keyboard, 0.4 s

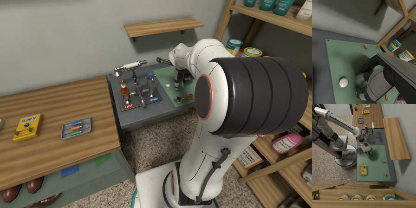R 152 528 635, 0 100 0, 49 0 87, 61, tips 21 25 176, 34 108 178, 9 108 178, -14 57 94, -30 55 85. Base. Head -17 49. Camera 1416, 0 75 66, 100 0 0

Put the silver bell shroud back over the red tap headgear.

> x14 thumb 0 4 0 index 0 -7 0 middle 0 -6 0
